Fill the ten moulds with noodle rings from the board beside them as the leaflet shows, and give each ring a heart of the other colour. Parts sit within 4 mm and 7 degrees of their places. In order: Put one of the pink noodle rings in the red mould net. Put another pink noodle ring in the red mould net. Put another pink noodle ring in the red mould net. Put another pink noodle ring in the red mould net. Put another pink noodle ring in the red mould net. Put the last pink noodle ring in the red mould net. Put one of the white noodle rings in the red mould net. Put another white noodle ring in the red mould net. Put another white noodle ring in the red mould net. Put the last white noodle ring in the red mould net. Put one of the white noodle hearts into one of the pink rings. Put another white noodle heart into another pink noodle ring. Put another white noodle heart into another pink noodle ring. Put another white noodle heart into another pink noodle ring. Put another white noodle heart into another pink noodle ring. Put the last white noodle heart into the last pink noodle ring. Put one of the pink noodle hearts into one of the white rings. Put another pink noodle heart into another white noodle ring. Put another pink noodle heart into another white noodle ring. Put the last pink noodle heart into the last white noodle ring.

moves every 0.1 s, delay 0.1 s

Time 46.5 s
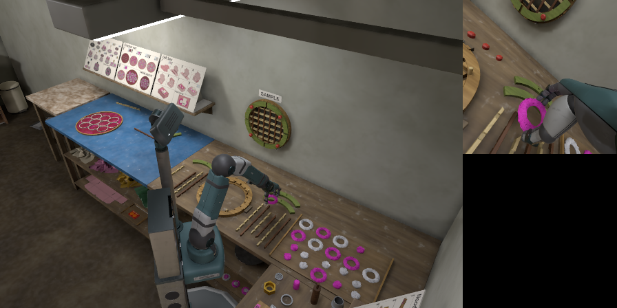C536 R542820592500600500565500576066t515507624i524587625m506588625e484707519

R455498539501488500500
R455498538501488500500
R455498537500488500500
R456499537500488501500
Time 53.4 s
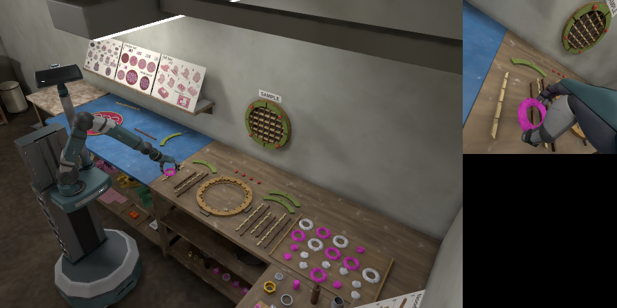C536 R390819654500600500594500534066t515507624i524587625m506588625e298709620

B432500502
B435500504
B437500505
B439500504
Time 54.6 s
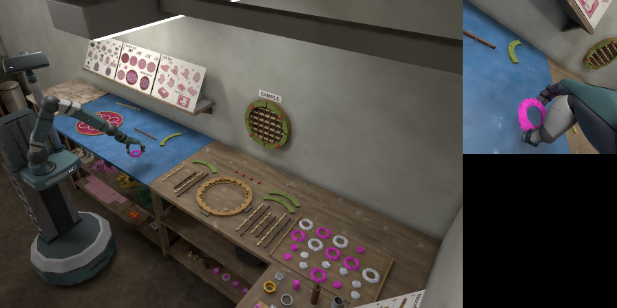C536 R330819699500600500593500536066t515507624i524587625m506588625e240709662

B473500502
B477500502
B482500501
B486500501
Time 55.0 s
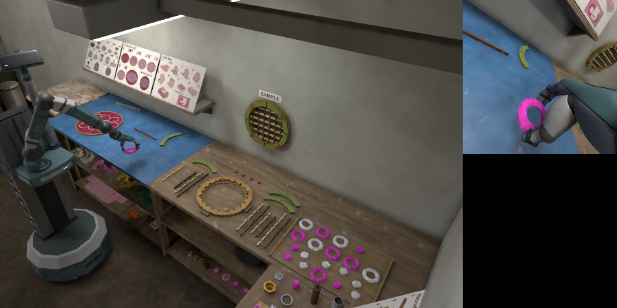C536 R320819707500600500593500537066t515507624i524587625m506588625e231709668

B491500500
B495500500
B499500503
B502500513
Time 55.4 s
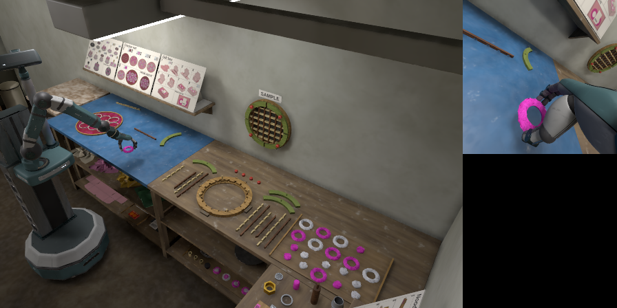C536 R317819709500600500593500537066t515507624i524587625m506588625e229709670

B505500527
R500500501 B507500541
B509500553
B510500563
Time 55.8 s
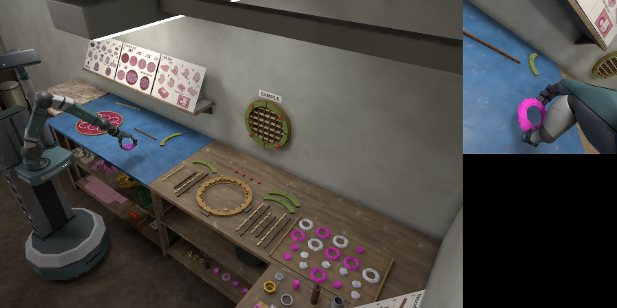C536 R314819721500600500589500545066t515507624i524587625m506588625e230709674

R500500500 B512500569
B512500574
R500500500 B512501576
B512501574
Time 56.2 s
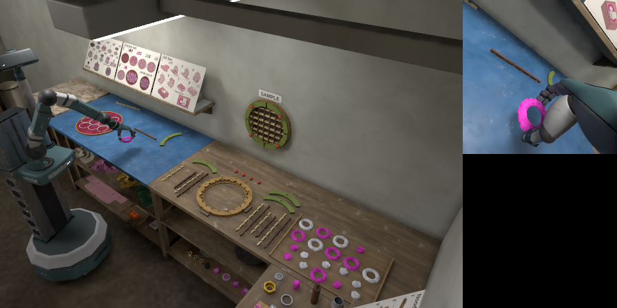C536 R304819745500600500578500563066t515507624i524587625m506588625e231709683

B512500569
B511500562
B509500555
B507500544
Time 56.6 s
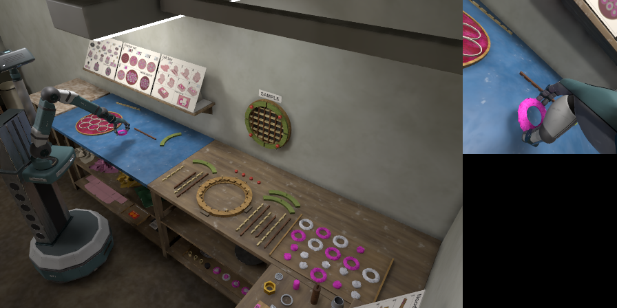C536 R287819768500600500562500579066t515507624i524587625m506588625e231709690

B505500530
B503500516
R501500499
hold
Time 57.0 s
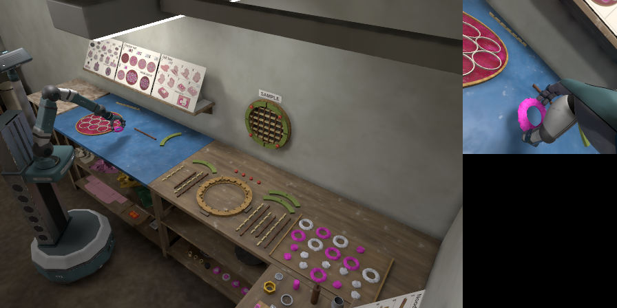C536 R282819773500600500557500582066t515507624i524587625m506588625e230709692

hold
hold
R497500504500499500500 B500500500
R492500510500497500500
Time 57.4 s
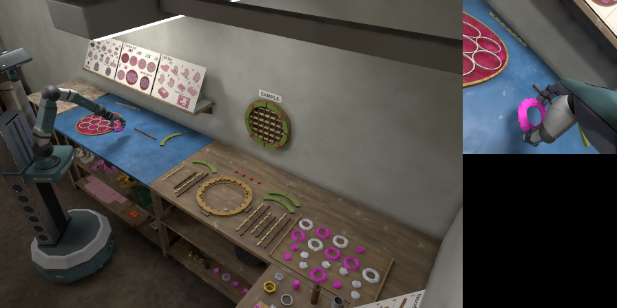C536 R282819774500600500557500582066t515507624i524587625m506588625e230710692

R486501518500495500500
R481502525500494500500
R475502533500492500500
R470502540501491500500
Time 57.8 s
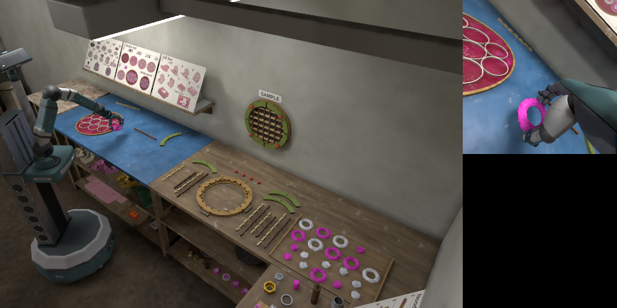C536 R275820782500600499550501586066t515507624i524587625m506588625e229712697

R467503543501491500500
R466502544501491500500
R465502544500491500500
R465502544500491500500
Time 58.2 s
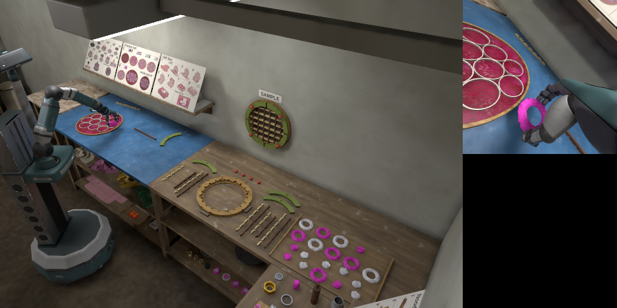C536 R262821800500600500538500593066t515507624i524587625m506588625e227717707

R466502544501492500500
R466502544501492500500
R465503543501492500500
R465503543501493500500t502511500
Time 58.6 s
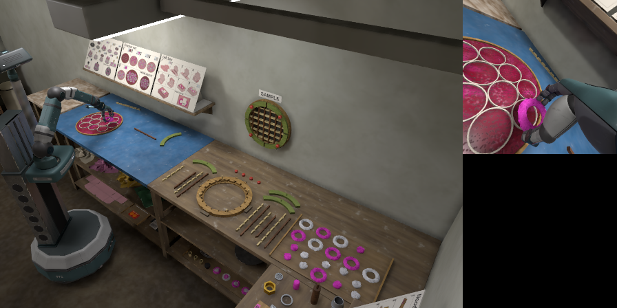C536 R247822819500600499526501597066t515507624i524587625m506588625e223725718

R466502543501493500500
R466502544501494500500
R466503544501494500500
R467504543501494500500
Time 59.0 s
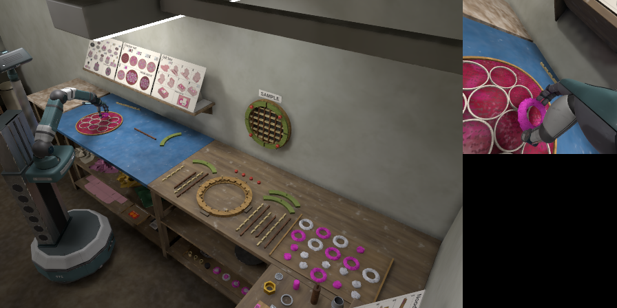C536 R232823837500600499516500599066t516507624i524587625m506588625e218738730

R468505541501495500500
R470506538501495500500
R475508532501496500500
R481509526501497500500
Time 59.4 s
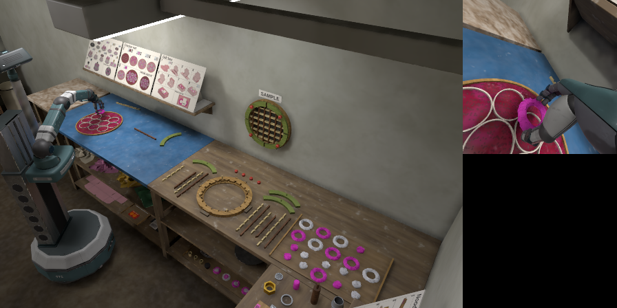C536 R219825854500600499507501600066t516507624i524587625m506588625e213757740

R488509516t499511499
R494509508501499500500
R497504503
hold
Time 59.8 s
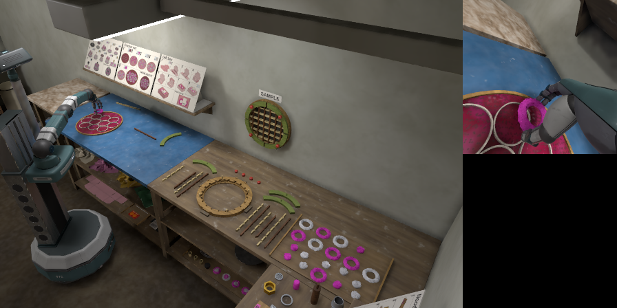C536 R214829860500600500505500600066t515507624i524587625m506588625e212769743

hold
hold
R498500498
R495500496
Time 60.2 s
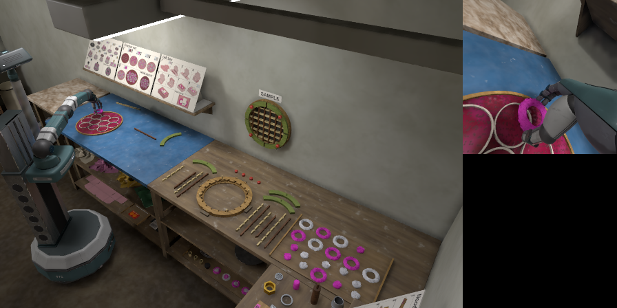C536 R214830860500600500505500600066t515507624i524587625m506588625e212768743

R491499493500499500500
R489499491500498500500
R491499492
R494499495
